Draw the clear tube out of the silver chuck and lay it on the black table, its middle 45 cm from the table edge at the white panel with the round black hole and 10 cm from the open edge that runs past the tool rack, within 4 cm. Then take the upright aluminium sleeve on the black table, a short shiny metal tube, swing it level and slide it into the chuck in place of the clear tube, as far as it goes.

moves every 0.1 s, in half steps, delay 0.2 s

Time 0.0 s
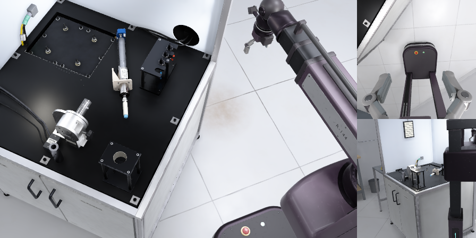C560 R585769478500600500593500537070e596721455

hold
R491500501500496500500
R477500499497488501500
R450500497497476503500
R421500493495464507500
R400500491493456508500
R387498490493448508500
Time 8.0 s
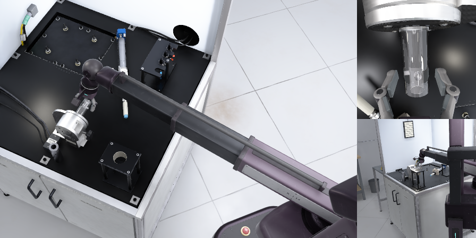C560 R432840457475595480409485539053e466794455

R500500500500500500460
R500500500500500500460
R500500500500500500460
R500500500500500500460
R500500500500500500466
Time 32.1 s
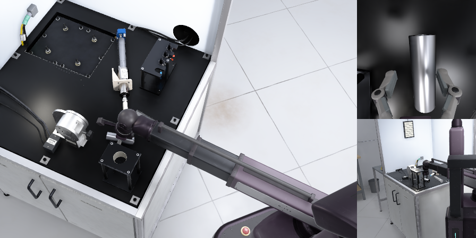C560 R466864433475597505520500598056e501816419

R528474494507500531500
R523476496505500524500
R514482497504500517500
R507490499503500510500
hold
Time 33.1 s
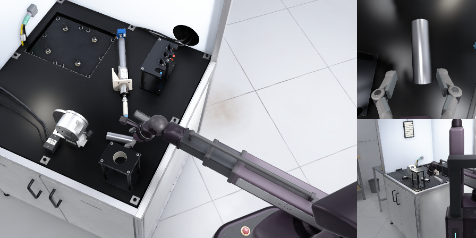C560 R475856431444582512520499598056e525816414

R502500505
R501500503
hold
hold
R500504500
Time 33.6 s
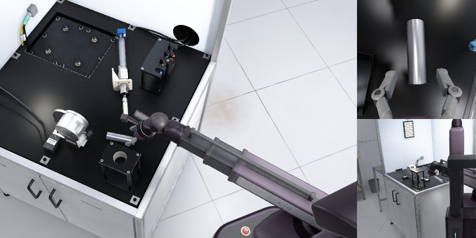C560 R476856433444582511520501598056e526816416

R500518500e500518500
R500534500e500534500
R500542500e500542500
R500538500e500540500
R500528500e500528500
hold
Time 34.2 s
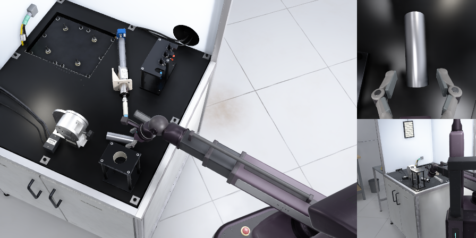C560 R476863433444582511520501598056e526823416

hold
hold
hold
R500500500500500500460
R500500500500500500460
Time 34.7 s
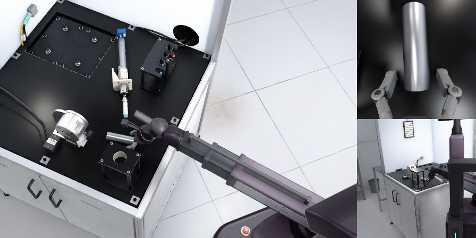C560 R476866433444582511520501598056e526826416

R500500500500500500460
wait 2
R500500500500500500460
R500500500500500500460
R500500500500500500490
R499500502500500500490
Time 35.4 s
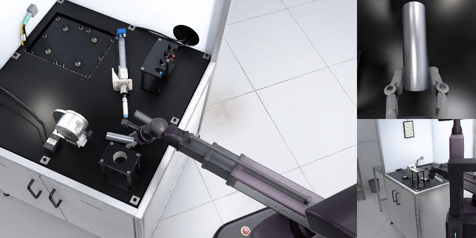C560 R476866433444582511520501598034e526826416

R499500502500500500490
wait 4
R500498500
R500488500e500490500
R500474500e500474500
R500458500e503464499
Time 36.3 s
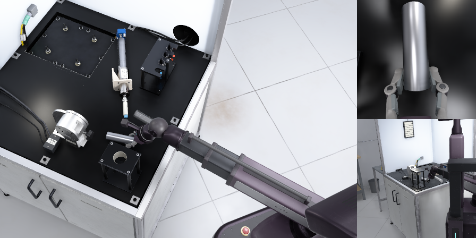C560 R476866433444582511520501598034e525826416

R502446501e507456499
R503440499e510456497
R501442498e505456498
R500444500e503456499
R499448502e502456501
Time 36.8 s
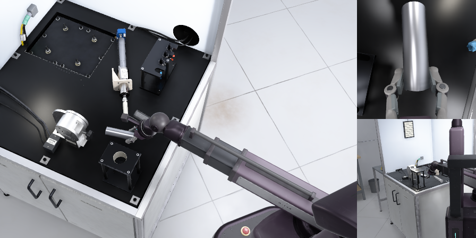C560 R476854433442581511520501598034e526816416

R500446500e502456501
R500448500e500456500
R500458500e497456501
R500476500
hold
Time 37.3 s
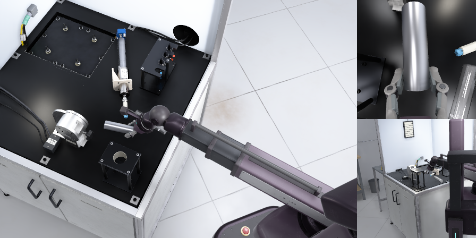C560 R476842433443581511520501598034e526804416

hold
hold
hold
R498498510500494500500
R495500524500486500500
R486500544500474500500
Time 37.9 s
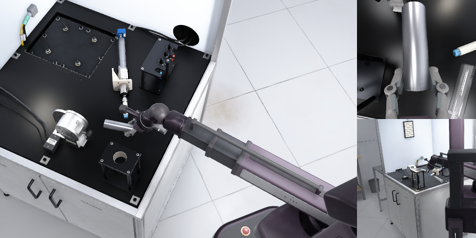C560 R476840433444582511520501598034e525800416

R476500559500462500500
R464500572500450500500
R450500575500442500500
R436500567502438501500
R424500559502434501500
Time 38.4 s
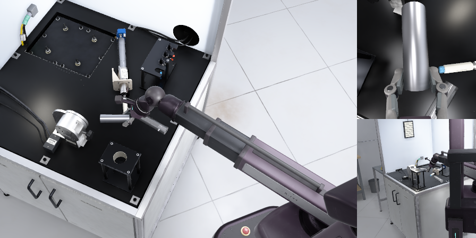C560 R470841446444582494490501600034e519800435

R416500552500430500500
R413500549500432500500
R422500542499440502500
R436498534499450502500
R456496523499464502500
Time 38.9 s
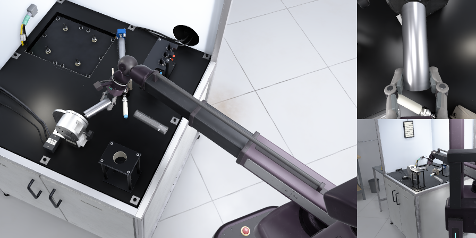C560 R452841461456583465438500579034e491800465

R472496515499478502500
R489496506499490502500
hold
hold
hold
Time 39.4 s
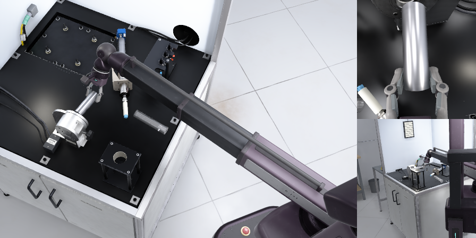C560 R438840468470582451415500552034e474800477

R495500491498500499500
R492500482
R493500480
R495498485500500500500
R497498492
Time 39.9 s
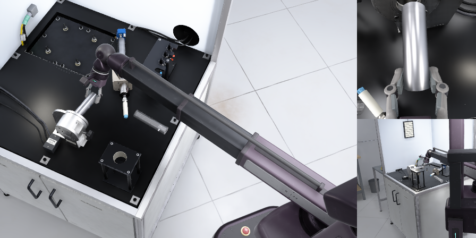C560 R438840466470582451414500551034e473801475

R500498496
R502498494
R505498493
R505498493500498500500
R502498494500496500500
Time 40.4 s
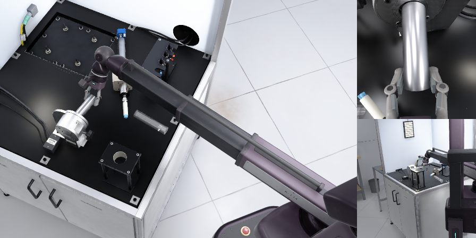C560 R437841464470582451414500552034e473801473

R496498498501490498500
R490498503501484498500
R488500504500482500500
R488500504497484501500
R491500501500490500500
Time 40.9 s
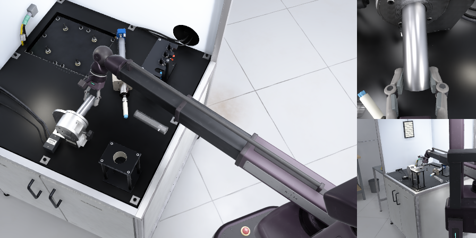C560 R437840463474582449412501547034e470800474

R496498500500496500500
hold
hold
R497498492503500503500
R492498482503502508500
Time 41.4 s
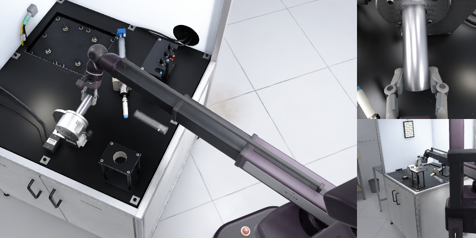C560 R435840464478582447408501539034e466800475

R488498471504502510500
R487500469505502513500
R490498472505502513500
R492498477503502508500
R495500485497502497500
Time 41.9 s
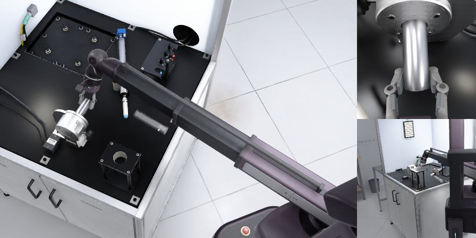C560 R433840459473582450409494540034e468800469

R493500484492502488500
R497500492491500481500
R499498497489500478500
R502498501490500477500
R501498498491500479500
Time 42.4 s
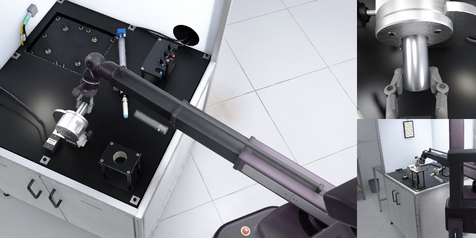C560 R431841455474582449409496541034e464801467

R496498490
R492498482
R488498471501500503500
R487498469501498507500
R488500476504498510500
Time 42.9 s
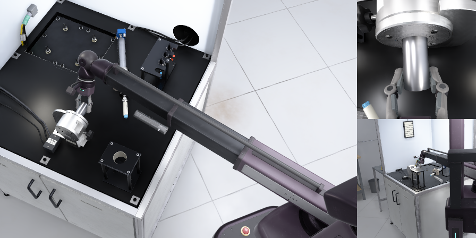C560 R430840454487582444409513540034e459800468

R492500482505500513500
R495500487506500518500
R496498490506498518500
R496498490504500512500
hold
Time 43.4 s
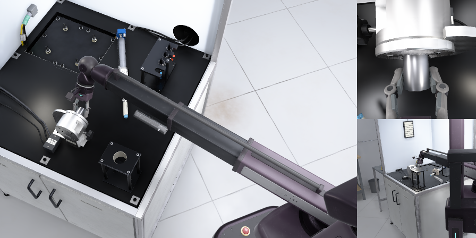C560 R428841449480582447408504540034e461800462

hold
R496500490499498502519
hold
hold
hold
